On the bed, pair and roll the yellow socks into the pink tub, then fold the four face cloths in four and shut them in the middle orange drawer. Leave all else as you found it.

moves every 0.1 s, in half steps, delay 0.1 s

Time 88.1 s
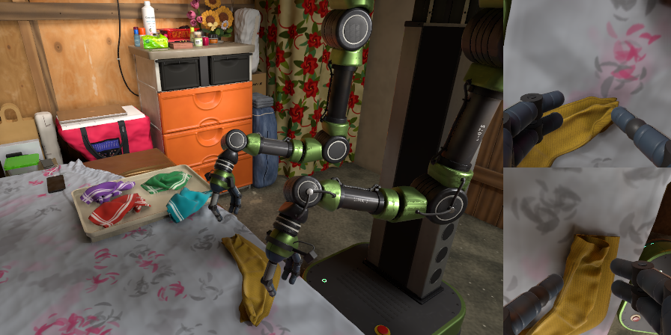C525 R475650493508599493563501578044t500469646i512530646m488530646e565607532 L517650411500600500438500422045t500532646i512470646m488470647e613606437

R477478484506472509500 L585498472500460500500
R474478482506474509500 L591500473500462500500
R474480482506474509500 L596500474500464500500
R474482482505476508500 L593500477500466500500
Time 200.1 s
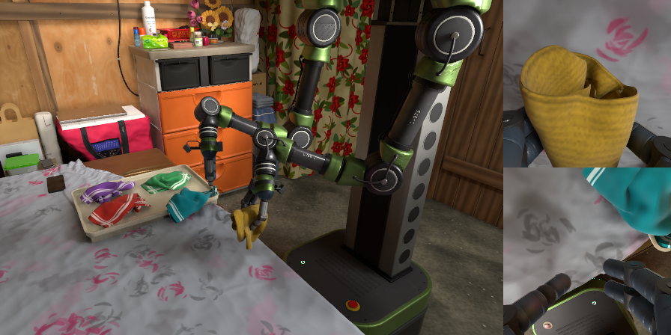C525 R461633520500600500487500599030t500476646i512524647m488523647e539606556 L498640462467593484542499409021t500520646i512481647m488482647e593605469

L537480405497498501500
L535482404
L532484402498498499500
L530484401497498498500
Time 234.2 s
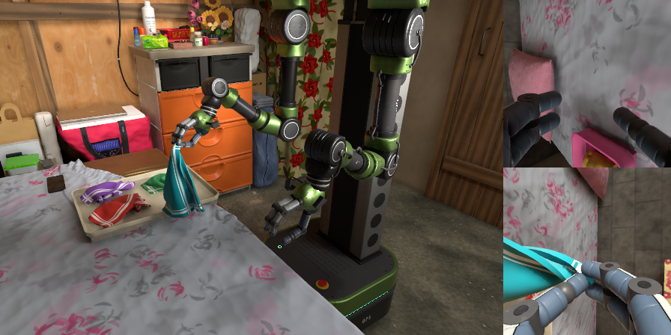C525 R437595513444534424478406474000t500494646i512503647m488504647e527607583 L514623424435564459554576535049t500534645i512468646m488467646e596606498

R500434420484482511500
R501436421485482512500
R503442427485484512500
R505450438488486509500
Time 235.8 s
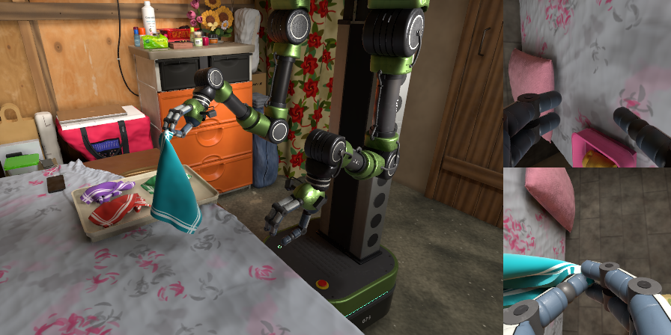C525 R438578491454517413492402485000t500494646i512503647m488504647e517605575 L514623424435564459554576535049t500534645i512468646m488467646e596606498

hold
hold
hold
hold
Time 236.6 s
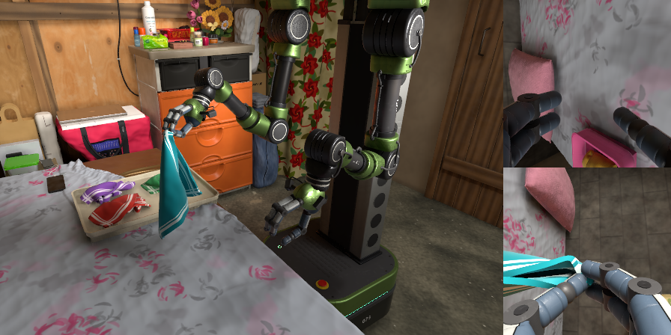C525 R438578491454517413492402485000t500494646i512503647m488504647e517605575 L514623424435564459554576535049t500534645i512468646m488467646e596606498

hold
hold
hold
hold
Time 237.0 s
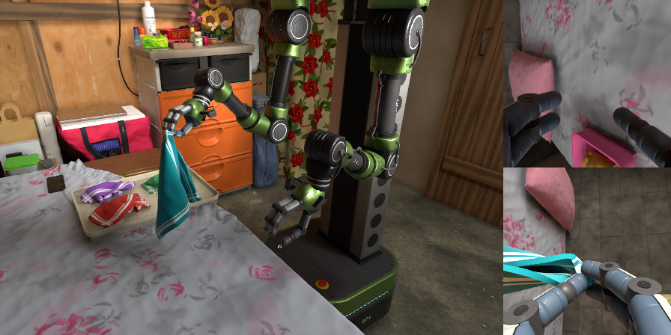C525 R438578491454517413492402485000t500494646i512503647m488504647e517605575 L514623424435564459554576535049t500534645i512468646m488467646e596606498

hold
hold
hold
hold
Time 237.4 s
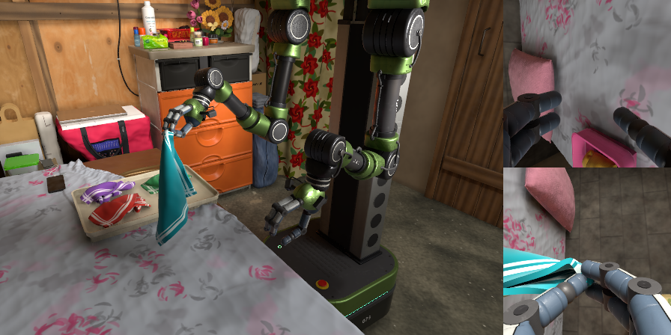C525 R438578491454517413492402485000t500494646i512503647m488504647e517605575 L514623424435564459554576535049t500534645i512468646m488467646e596606498

hold
hold
hold
hold
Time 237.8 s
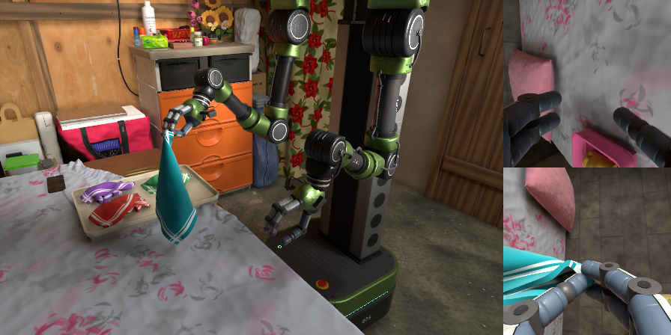C525 R438578491454517413492402485000t500494646i512503647m488504647e517605575 L514623424435564459554576535049t500534645i512468646m488467646e596606498

hold
hold
hold
hold
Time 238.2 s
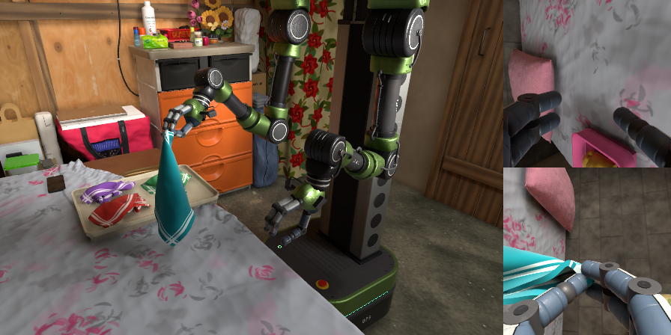C525 R438578491454517413492402485000t500494646i512503647m488504647e517605575 L514623424435564459554576535049t500534645i512468646m488467646e596606498

hold
hold
L492502509499504502500
L483506520497510505500
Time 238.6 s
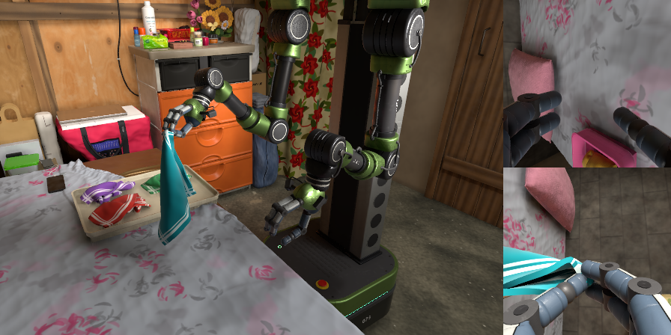C525 R438578491454517413492402485000t500494646i512503647m488504647e517605575 L514623424435564459554576535049t500534645i512468646m488467646e596606498

L471512536496518510500
L461516549495526511500
L455520559496530514500
L452522567495534516500
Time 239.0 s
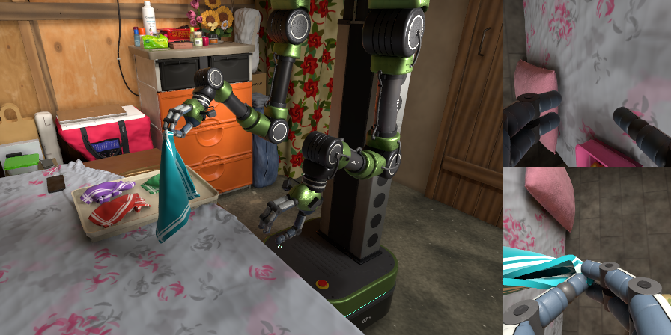C525 R438578491454517413492402485000t500494646i512503647m488504647e517605575 L509625429429561465554580528049t500534645i512468646m488467646e599606500

L453522570495534516500
L453522572494536517500
L453520572494536517500
L455520573494536517500
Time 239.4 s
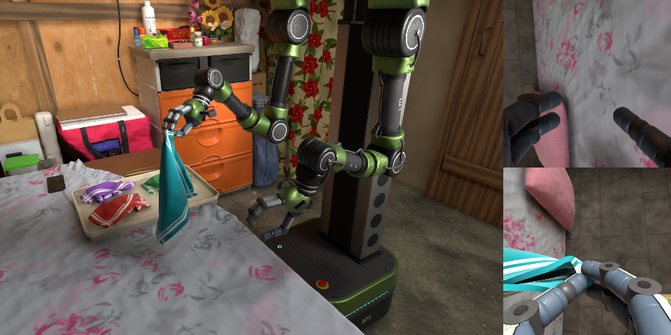C525 R438578491454517413492402485000t500494646i512503647m488504647e517605575 L500628441418553478551585515049t500534645i512468646m488467646e603605502

L457518574497536517500
L460516577498536515500
L464516579501536514500
L468516579501536514500
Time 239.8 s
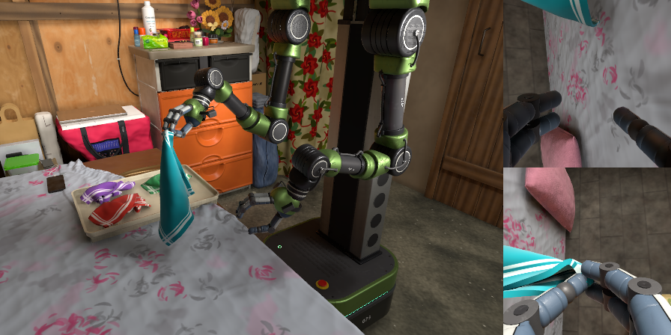C525 R438578491454517413492402485000t500494646i512503647m488504647e517605575 L492631453411545494545589503049t500534645i512468646m488467646e606605502

L473516582502538515500
L478516582502538515500
L480514582502536515500
L484512577502532513500
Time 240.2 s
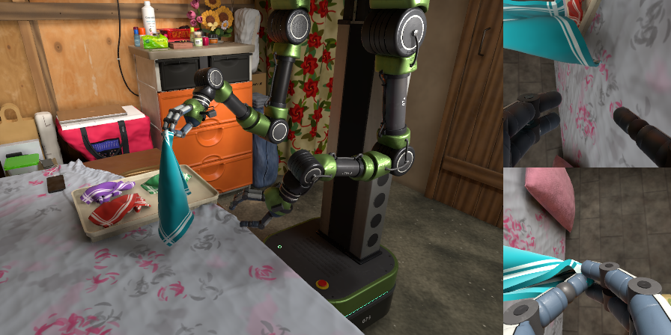C525 R438578491454517413492402485000t500494646i512503647m488504647e517605575 L488634466408538513537593496049t500534645i512468646m488467646e608604501

L486510564502528513500
L492506551501522510500
L496504533
hold
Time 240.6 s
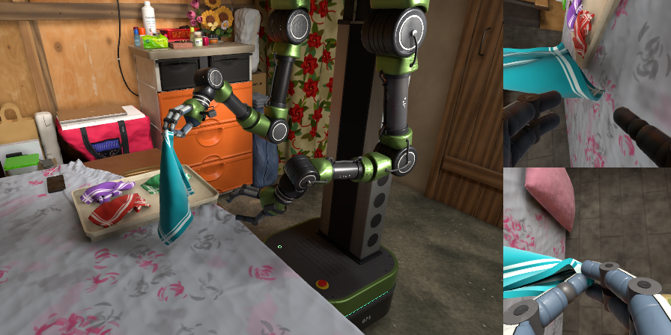C525 R438578491454517413492402485000t500494646i512503647m488504647e517605575 L485635477409531527530595491049t500534645i512468646m488467646e609604500

hold
L502498501500502500500
L500498500
hold
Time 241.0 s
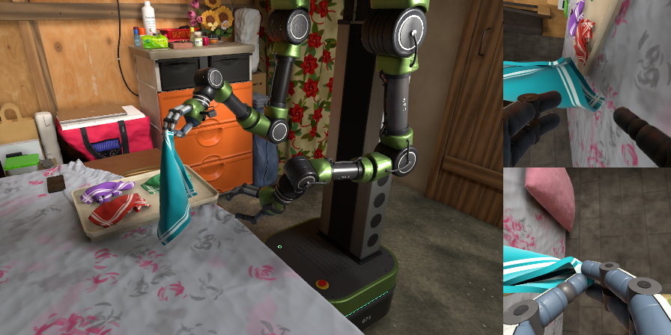C525 R438578491454517413492402485000t500494646i512503647m488504647e517605575 L485635478409531529529595491049t500534645i512468646m488467646e609604500

hold
hold
hold
hold
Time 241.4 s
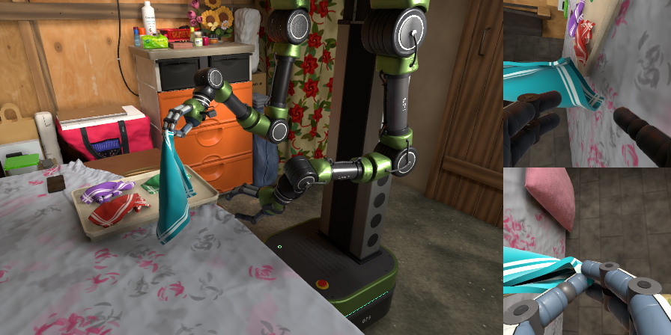C525 R438578491454517413492402485000t500494646i512503647m488504647e517605575 L485635478409531529530595490049t500534645i512468646m488467646e609604500

hold
hold
hold
hold
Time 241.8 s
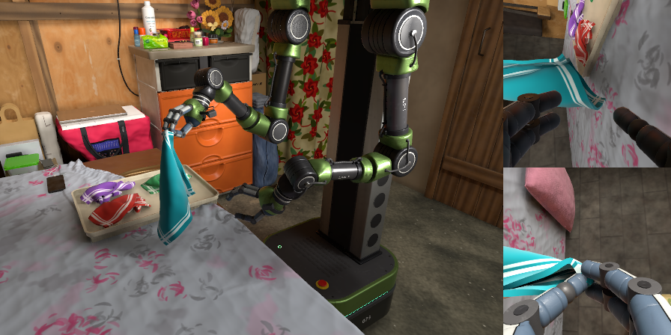C525 R438578491454517413492402485000t500494646i512503647m488504647e517605575 L485635478409531529530595490049t500534645i512468646m488467646e609604500

hold
hold
hold
hold
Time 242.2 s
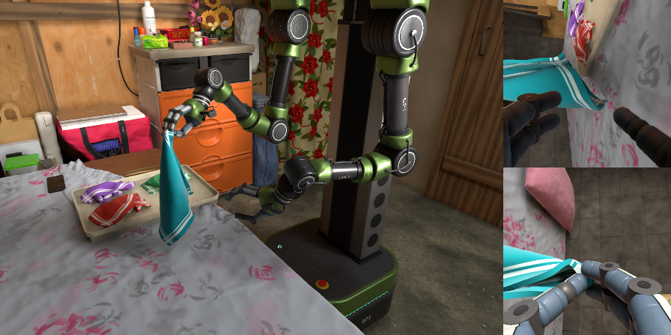C525 R438578491454517413492402485000t500494646i512503647m488504647e517605575 L485635478409531529530595490049t500534645i512468646m488467646e609604500

hold
hold
hold
hold
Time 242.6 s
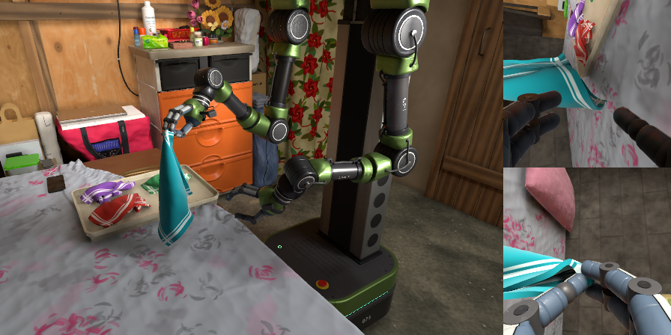C525 R438578491454517413492402485000t500494646i512503647m488504647e517605575 L485635478409531529530595490049t500534645i512468646m488467646e609604500

hold
hold
hold
hold
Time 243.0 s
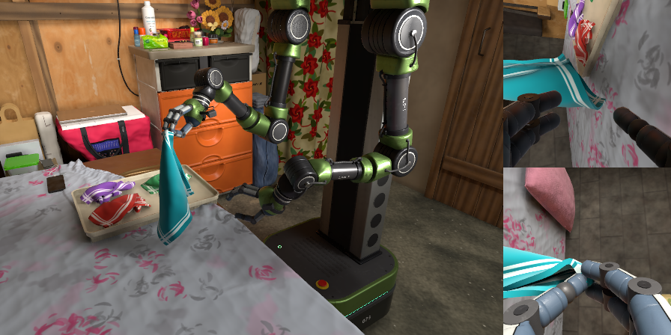C525 R438578491454517413492402485000t500494646i512503647m488504647e517605575 L485635478409531529530595490049t500534645i512468646m488467646e609604500

hold
hold
hold
hold
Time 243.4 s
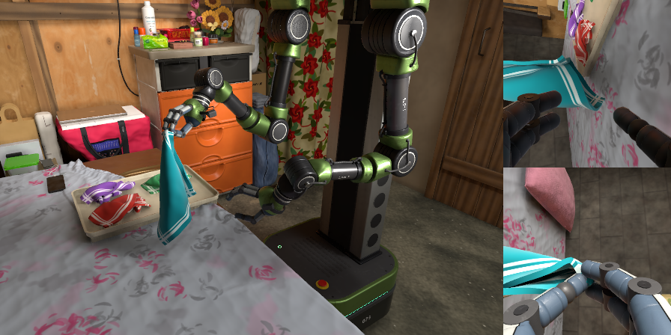C525 R438578491454517413492402485000t500494646i512503647m488504647e517605575 L485635478409531529530595490049t500534645i512468646m488467646e609604500

hold
hold
L500498504504496500500t500499500i500501500m500501500
L498498508512494500500t500496500i500504500m500505500
L496496514521490501500
